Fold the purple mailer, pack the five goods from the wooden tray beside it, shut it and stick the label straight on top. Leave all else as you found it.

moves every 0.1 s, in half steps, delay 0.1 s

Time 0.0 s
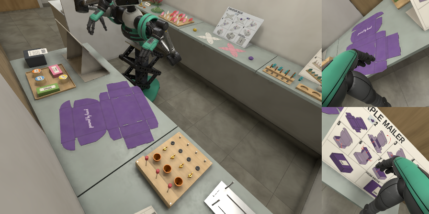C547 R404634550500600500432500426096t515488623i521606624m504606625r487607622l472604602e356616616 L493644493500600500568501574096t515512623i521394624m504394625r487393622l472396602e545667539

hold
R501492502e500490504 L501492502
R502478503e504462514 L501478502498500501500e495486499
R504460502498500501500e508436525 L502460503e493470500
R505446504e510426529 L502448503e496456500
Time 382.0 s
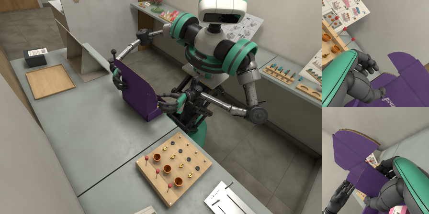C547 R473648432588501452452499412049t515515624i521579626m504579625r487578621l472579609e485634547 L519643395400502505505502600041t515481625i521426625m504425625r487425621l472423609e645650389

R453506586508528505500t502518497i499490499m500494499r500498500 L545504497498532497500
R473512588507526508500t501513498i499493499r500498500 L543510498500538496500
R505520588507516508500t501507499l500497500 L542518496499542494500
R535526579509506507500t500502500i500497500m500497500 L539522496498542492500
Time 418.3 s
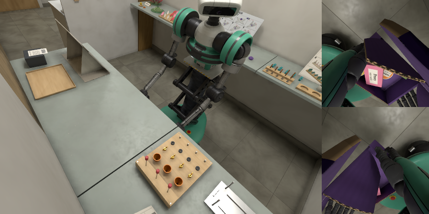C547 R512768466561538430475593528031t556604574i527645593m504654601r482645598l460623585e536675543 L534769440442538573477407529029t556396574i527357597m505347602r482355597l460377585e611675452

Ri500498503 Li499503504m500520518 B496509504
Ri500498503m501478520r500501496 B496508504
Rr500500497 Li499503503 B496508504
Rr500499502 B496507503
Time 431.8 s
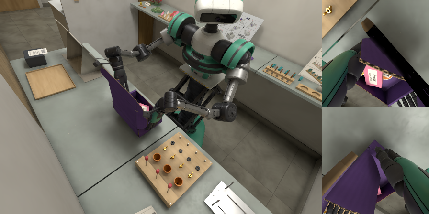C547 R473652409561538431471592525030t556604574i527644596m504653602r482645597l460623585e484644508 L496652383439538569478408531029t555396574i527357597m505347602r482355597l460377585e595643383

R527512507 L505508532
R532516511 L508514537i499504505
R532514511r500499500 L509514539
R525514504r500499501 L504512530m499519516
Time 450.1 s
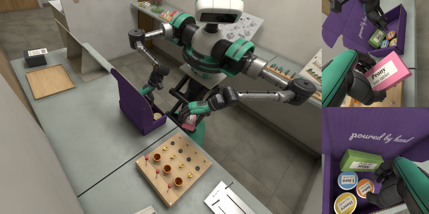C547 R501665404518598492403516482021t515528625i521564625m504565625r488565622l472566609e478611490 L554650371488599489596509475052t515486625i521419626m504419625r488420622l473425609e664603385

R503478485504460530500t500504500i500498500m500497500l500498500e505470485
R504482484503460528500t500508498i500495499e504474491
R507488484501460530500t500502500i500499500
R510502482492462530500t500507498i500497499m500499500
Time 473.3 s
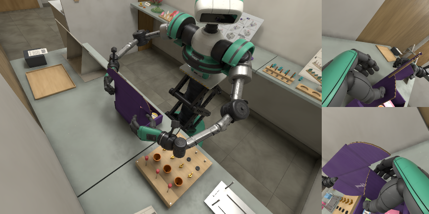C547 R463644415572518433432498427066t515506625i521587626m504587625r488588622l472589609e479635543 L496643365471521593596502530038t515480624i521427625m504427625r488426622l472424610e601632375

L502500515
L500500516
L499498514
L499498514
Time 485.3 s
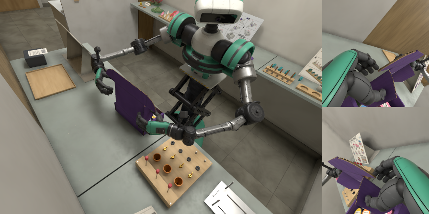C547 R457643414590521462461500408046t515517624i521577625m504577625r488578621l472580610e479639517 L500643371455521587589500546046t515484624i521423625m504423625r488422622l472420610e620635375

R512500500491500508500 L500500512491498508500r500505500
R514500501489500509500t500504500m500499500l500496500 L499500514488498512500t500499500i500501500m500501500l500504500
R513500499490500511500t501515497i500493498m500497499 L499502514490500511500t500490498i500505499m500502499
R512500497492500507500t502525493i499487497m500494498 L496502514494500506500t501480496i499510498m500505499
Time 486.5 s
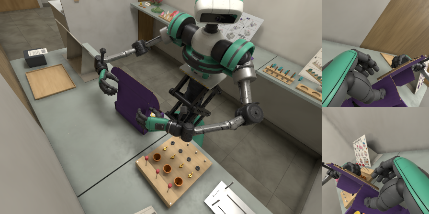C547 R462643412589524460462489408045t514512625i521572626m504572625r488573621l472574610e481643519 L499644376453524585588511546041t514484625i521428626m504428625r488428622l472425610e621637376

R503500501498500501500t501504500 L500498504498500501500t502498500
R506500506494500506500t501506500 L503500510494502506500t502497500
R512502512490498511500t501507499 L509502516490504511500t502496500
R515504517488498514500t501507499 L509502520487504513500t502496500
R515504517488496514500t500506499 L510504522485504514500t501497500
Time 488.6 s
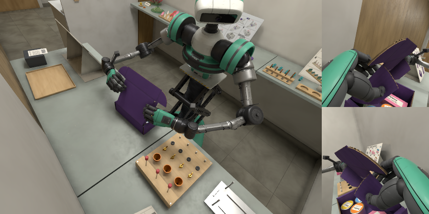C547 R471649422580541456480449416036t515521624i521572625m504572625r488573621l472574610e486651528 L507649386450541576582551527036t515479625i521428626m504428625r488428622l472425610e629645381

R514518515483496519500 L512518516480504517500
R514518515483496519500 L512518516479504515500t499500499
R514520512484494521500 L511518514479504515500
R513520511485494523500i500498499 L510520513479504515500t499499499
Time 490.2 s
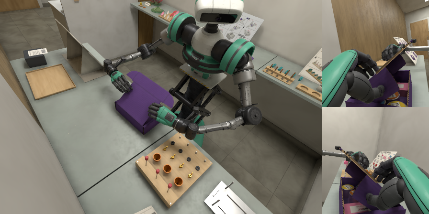C547 R475657428569558457512432428035t515522624i522572626m504572625r488573621l472574610e489654530 L512657391452557566573568494032t515476624i521429625m504431625r488434622l472432610e630649385

R497492502519478517500 L503494498484522481500t500500501m500499501
R498492504519478517500 L503494498484522481500i500502500
R500496504513482518500t500499500 L504498500484518484500t500503501i500499500m500498501r500493500l500493500
R503506505507486519500i500501500 L505506504481516491500t500502500
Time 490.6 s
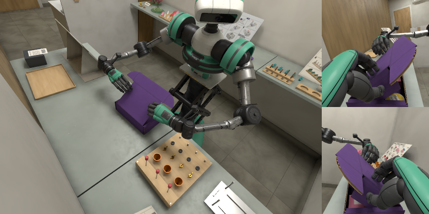C547 R474656429567570476531444423033t515523624i521570625m504572625r488573621l472574610e483647523 L513656390471570565579556476033t515477624i521428626m504429625r488434622l472432610e623643379

R506512506502486522500i500501501 L507512508478514499500i499500500m500499500
R506512506499486522500 L507512508478512502500
R506512506497488523500 L507514508478512502500
R506514506497492523500 L506516506478510502500i500502499
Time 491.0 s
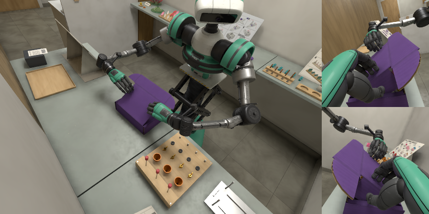C547 R475659430558580483546451426035t515522624i521572626m504572625r488573621l472574610e482644521 L514659391478580556577550460036t515478624i521427626m504428626r488428622l472426610e621640378

R506514506496494521500 L504516507478508502500m501501499
R508516505496494521500 L504516507478506502500i500502499
R505512504497494515500 L503512505485504502500i500502500
L504506502494502501500
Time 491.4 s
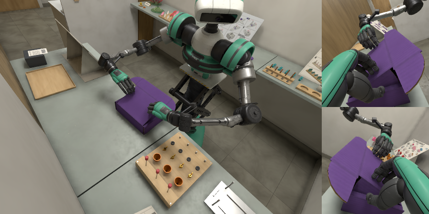C547 R476663432545587483557457430035t515522624i521572626m504572625r488573621l472574610e481644523 L515663392480587544574543449036t515478624i521427625m504428625r488428622l472426610e621639377

hold
Li501503500
L500500500
R503502501499500505500 L501502502496502500500
R505506504497498511500 L503506505488502500500
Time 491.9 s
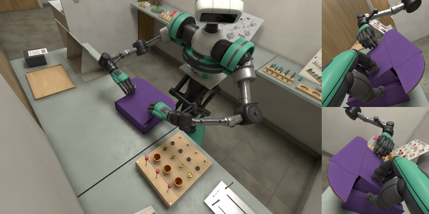C547 R476663432545588484558457431035t515522624i521572626m504572625r488573621l472574610e481644523 L515663392480588543574543448036t515478624i521427626m505428625r488428622l472426610e621639377

R507508508498498513500 L507510508485502502500
R507510508497498515500e497496518 L508512509485504502500
R505508504498498513500e496494514 L506510506488504500500e506492494
L502504503
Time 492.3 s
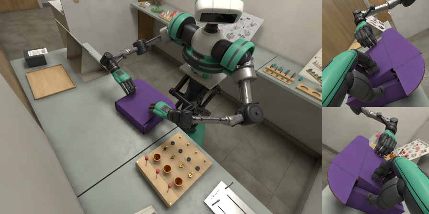C547 R476665433537591482563462432035t515522624i520572626m504572625r488573621l472574610e481644526 L516665393479591536572539443035t515478624i521428626m505428625r488428622l472426610e623638377

hold
hold
R501500502 L500502500498500501500
R501506502497500506500 L501508502492500502500i499502499
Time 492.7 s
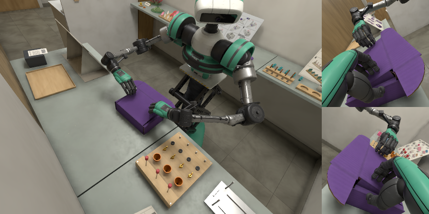C547 R476666433535592482564463433035t515522624i520572626m504572625r488573621l472574610e481643527 L516665393480592533572537441035t515478624i521429625m505428625r488428622l472426610e623637376

R504512502495498512500 L504512502487500505500
R504514502493498516500 L504516502485502506500m499500501
R504514502493498516500 L502514503484502505500
L501510502i500501500
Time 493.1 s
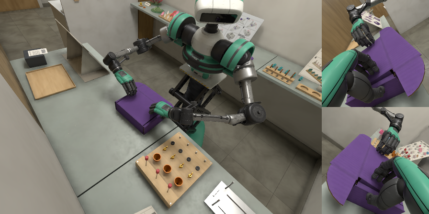C547 R477668433527594479568466435035t515522624i520572626m504572625r488573621l472574610e482644529 L517668394477594526570534438034t515478624i520430625m504428625r488428622l472426610e625637376

Li500499501
L500502500i501498501
hold
R500500500501500502500t500497501i501503500m500503500r500502500l501503500 L500500500499500498500t500503500i500497500m500497500r500497500l500497500
R502496503509500507500t500491501i501509500m500509500r500508500l501508500 L504498502493500492500t500508500i500491500m500490500r500492500l500492500
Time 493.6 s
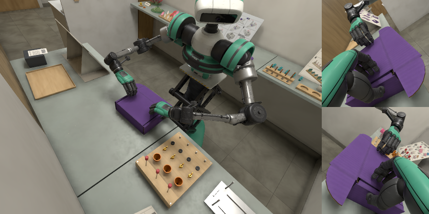C547 R477669433524595478569467435035t515522624i521572626m504572625r488573621l472574610e482644531 L517669394477594523570533437035t515478624i521428626m504428625r488427622l472425610e625637376

R502492508516500511500t500487500i500513500m500513500r500513500l501510500 L506494503488500484500t500513500i500487500m501485500r500487500l500487500
R503490510518500515500 L509490504486502480500m501486500
R504490511518498515500l500504500 L509488504486502480500m500492500
R504490511520498514500l500503500 L509490507486500480500m500499500
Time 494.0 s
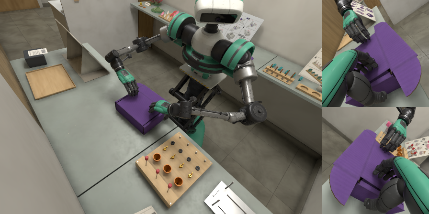C547 R477668435516598488571480433060t515510624i521584626m504584625r488585622l473585610e480642530 L519668394487598515572520434061t515490624i521416626m505413625r488415622l472412610e623634375

R505490513520498514500 L510490508487500482500m500502500l500498499
R514494520512500512500 L519494517490500487500m500503500
R524498530503500510500 L530498527491502493500l500499500
R530500536500500507500 L536500534492502498500m500502500l500501500
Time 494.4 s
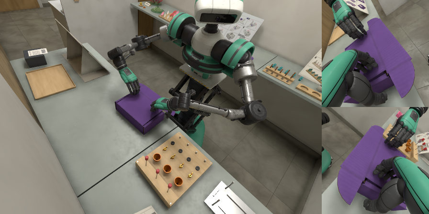C547 R479666440506600499573495432062t515508624i521585626m504585625r488586621l473588610e479639533 L523666397498600507574506433063t515492624i521415626m504414625r488414622l472410609e622631373

R531500537500500507500 L536502534493500500500
R530500536501500506500 L535502533495500499500
R528502532500498504500t501500500 L531502528495500499500e527486498
R517504520499500503500 L520504518t501500500
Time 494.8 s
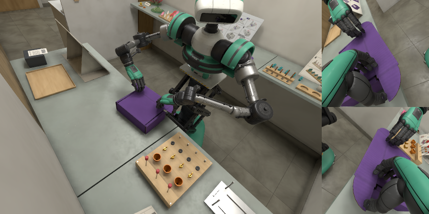C547 R485666447501600499573498432062t514508624i521585626m504585625r488586621l473588610e480638540 L530666403499600502574502432062t514492624i521414625m504415625r488414622l473412609e627630373

L507504508
R499506503498500497500 L503508501504500502500
R498508501492500491500 L501508497508500509500t502500500
R498510504485500483500 L505510497515500517500m500499500
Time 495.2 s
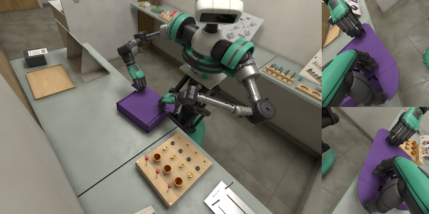C547 R486668449502600497573496432062t515509624i521585626m504585625r488586621l473588610e481637544 L531668405497600503574504433062t514492624i521415626m504415625r488414622l473412609e630629373

R496510505480498477500 L505512497522500522500
R496514505476498475500e515510526 L505514497526500524500
R496514505475500473500 L503514498525500527500
R497514502475500473500 L502514499525500527500t502499501
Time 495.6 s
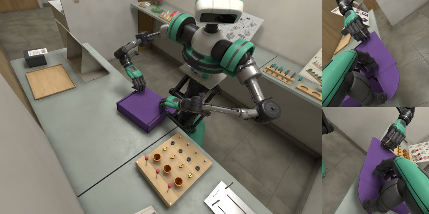C547 R486670449519597482571474435062t515508624i521585626m504585625r488586621l473588610e484639548 L532670404481597518571526435062t514492624i521415626m504414625r488414622l473412609e638630376

R498514501475500473500 L502514499525500527500t503499501
R502516499476500475500 L498514501525500527500
R502514496476500475500 L496514505524500525500t503499500
R504514495479500475500 L494512506523500524500
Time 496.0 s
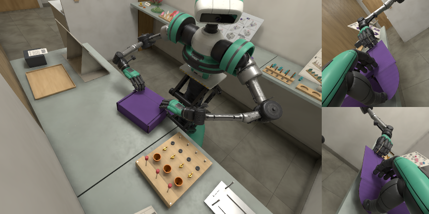C547 R486672448536587466564450441062t515508624i521585626m504585625r488586621l473588610e488644551 L531672405463587533564550441062t515492625i521415626m504414625r488414622l473412609e644633379

R506512494480500477500 L494510506522498522500
R508510493483500482500t499500501 L492508507518498519500
R509508492487500487500 L492508510514500515500e496524514
R511506491491500489500 L492506510512500512500
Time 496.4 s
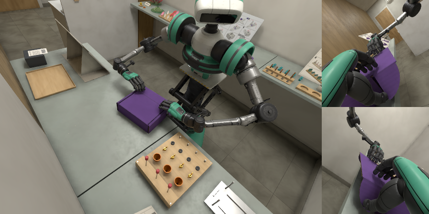C547 R488674447548575454555434449062t515508625i521585626m504585625r488586621l473588610e492650549 L529674406451575544555566449063t515492625i521415626m504414625r488414622l473412609e645641384

R509506492491500489500 L492504510511500510500
L494504506506500506500
hold
Rt500501499
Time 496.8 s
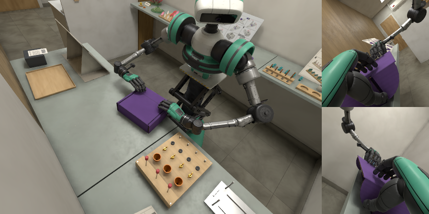C547 R490675445552570451551428452062t515508625i521585626m504585625r488586621l473588610e494653548 L528675408447570548551572453062t516492625i521415626m504414625r488414622l473412609e644644386

hold
R500500500500498500500 L501500502
R500500500500494500500 L506500510500494500500t500499499
R500500500500490500500 L511498519500490500500
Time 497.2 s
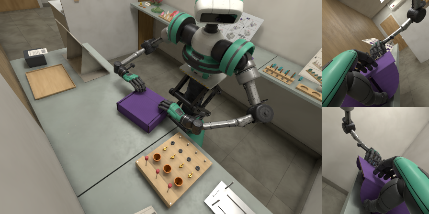C547 R490675446553570452551428453062t515508624i521585626m504585625r488586621l473588610e494653547 L528675408447570548552572453062t516492625i521415626m504414625r488414622l473412609e643644386

R501498502501488502500 L514498524499488498500
R501498502501488502500 L513498522499488498500
R502500499498492504500 L507500517497492502500
R502502499494496506500 L501502506494498506500t500499501
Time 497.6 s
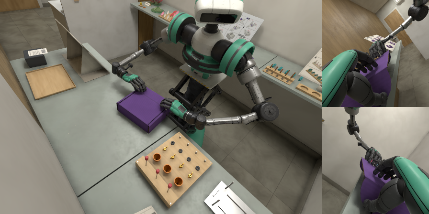C547 R490675446556570456556429457062t515508624i521585626m504585625r488586621l473588610e492653544 L530675412444571543556571457062t515492624i521415626m504414625r488414622l473412609e649642387

R500502500492500507500 L500502500492500507500
R500502500493500504500 L500502500494500506500
R500500500495500503500
L498500501498500501500
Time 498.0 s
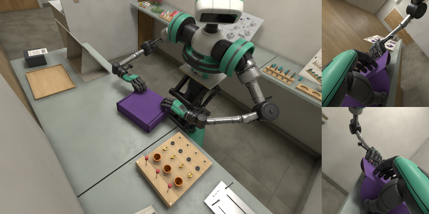C547 R490675446553570453559429461062t515508624i521585626m504585625r488586621l473588610e493654544 L530675412441570539553571454062t515491624i521415626m504414625r488414622l473412609e651642388

hold
hold
R500502500496500505500t500501501 L500500500495500503500
R500502500491500508500 L500502500490500506500
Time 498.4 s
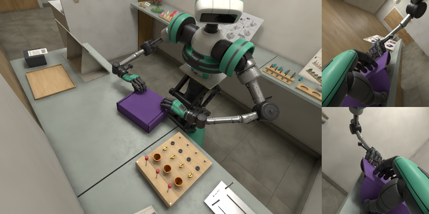C547 R490675446552571452560430462062t515508624i521585626m504585625r488586621l473588610e493654544 L530675412440571538553570452062t516491625i521415626m504414625r488414622l473412609e651642388

R502502499490500511500e500496507 L500502500488500507500
R501502497490500511500t500501500 L500502500488500507500
R501502497490500511500 L499502498488500507500t499500500
R499502498491500508500t500503500i500498500m500499500r500495500l500497500 L499502498488500507500
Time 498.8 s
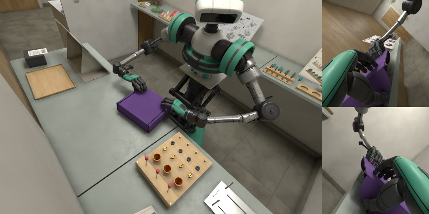C547 R489676445548571447565431466062t515509625i521585626m504585625r488586621l473588610e493653545 L530675412437571533550569447062t516491625i521414625m504414625r488414622l473412609e651642388

R500502500494500506500t500506500i500497500m500498500r500494500l500495500
Ri500496500l500495499
R500500500i500496500m500497500r500497500
Rt500504500i500495500m500497500r500497500l499498500
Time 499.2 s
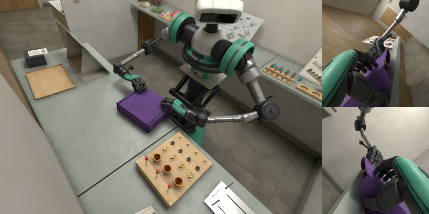C547 R489676445545570445567433469057t516512625i521584626m504583625r488580621l473582609e494654546 L530676412435570530548568444063t515492625i521414625m504414625r488414622l473412609e652642389

Rl499498500 L498500501
Rt499502500r500498500
Rt499500500i500497500r500498500l500498500 Li499501500
hold
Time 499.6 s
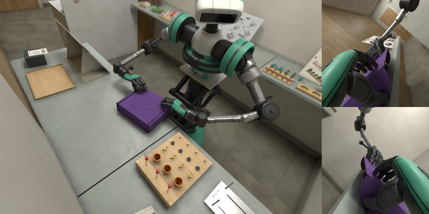C547 R489676445545570445567432469055t515513625i521584626m504581625r488578622l472579609e494654546 L530676412435570530548568444063t515492625i521414625m504414625r488414622l473412609e652642389

R500500500501502502500t500499500 L498500501497498499500
R502502499502502503500i500498500 L498502501495498499500
R502502499503502505500 L498502501494498497500
R503502498504502507500 L497502502495498496500
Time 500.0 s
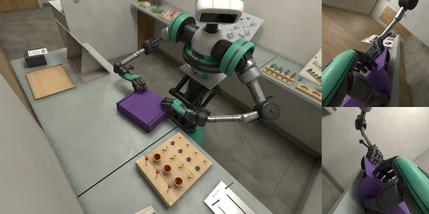C547 R490676445543571445568434468056t515511625i521583626m504581625r488577622l472578609e494653546 L530676412436571527549566443063t515492625i520414625m504414625r488414622l473412609e652642388

R503504498504502507500t501500499 L497502502495498496500i501502499
R503504498502500508500 L498504504495498496500
Rt500500499 L498502501495498496500i501501500
R501504497502500503500m501500500 L498502501
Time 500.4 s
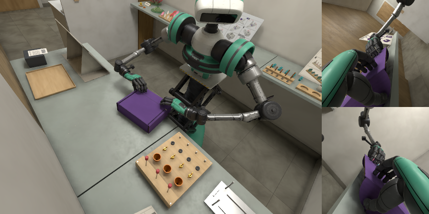C547 R490676445540574446570438466058t515510624i521583626m503582625r488577622l472578609e493653547 L529676412437574524551563442063t514492624i521415624m504414625r488414622l473412609e652640387

Rt500501500 Lt501498499
hold
R502504499m500499500
R504504500498500501500 L501502502498500501500i500500501
R504504500493500504500 L502504503493500504500e502496499
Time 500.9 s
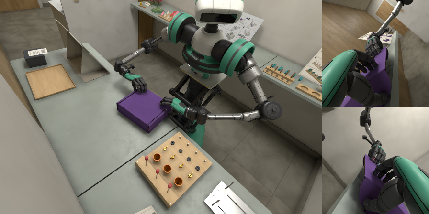C547 R490676445539575446571438466058t515509624i521583626m504582625r488577622l472578609e493652547 L529676412438574523552562441062t515492624i521415625m504414625r488414622l473412609e652639387

R505506501491500508500 L500504504490502506500t501499501e503496498
R505506501491500508500 L501504506490502506500
R505506501491500508500i501500500 L501504506491500508500
R504506500489500509500 L500504504489500509500i501501500
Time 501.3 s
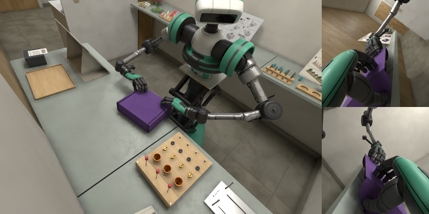C547 R490676445536572441573439470058t515509624i520583626m504582625r488577622l472578609e495653550 L530676413434573519549560437063t515492624i520414626m504414625r488414622l473412609e653639387

R505506501490500511500 L502504503489500509500
R505506501490500511500 L502504503488500507500
R504504500492498507500 L501504502491500505500
Lt499499500i501502500
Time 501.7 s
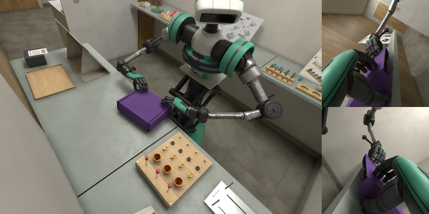C547 R491677446531570435577442474059t516509624i521583625m504582625r488577622l472578609e497654551 L530677413430570514546558433063t516492624i521414625m504414625r488414622l473412609e654639388

L498502501498500501500
hold
Lt498498500
R501502497502500499500 L500502500503500498500t498498500
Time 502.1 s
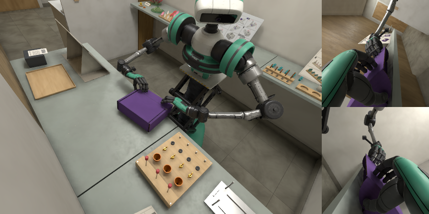C547 R491677446531569435577442475059t516509624i521583625m504582625r488577622l472578609e496654551 L530677413429570513545558432063t516492624i521415625m504414625r488414622l473412609e654639388

R500502496507500496500 L497502499507500496500
R500502496510500494500 L496502498508502493500
R500502496510500494500 L496502498509502492500
R500502496507500496500 L497502499i502502500
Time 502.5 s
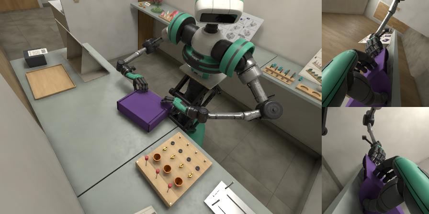C547 R490676445533571438575440472059t516509624i521583625m504582625r488577622l472578609e496653550 L530676413432571516547560435062t515492624i521415625m504414625r488414622l473412609e654640388

L497502502
Li501502501
hold
R502504499498500501500 L498504501498500501500
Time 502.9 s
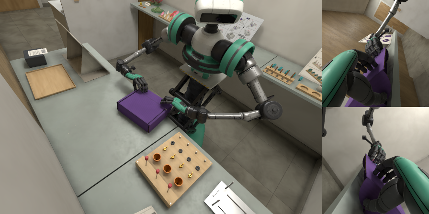C547 R490676445534572440574440471059t515509624i521583625m504582625r488577622l472578609e495653550 L529676413433572518547561436062t514492624i521415626m504414625r488414622l473412609e653640388

R503504501496500505500 L499506503495500503500t500498500
R503504501494500506500 L499506503493500504500i501501500
R503504501492500507500 L499506503491500505500
Lt500498500
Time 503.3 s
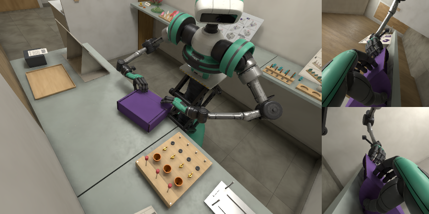C547 R491676445532571437576441472059t516509624i521583625m504582625r488577622l472578609e496653550 L530676413431570516546560434062t515492624i521415626m504414625r488414622l473412609e653640388

R502504499 L498504501
Li500501500
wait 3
R501502497503498498500 L497502499502500496500
R501502495505498497500 L497502499504500495500
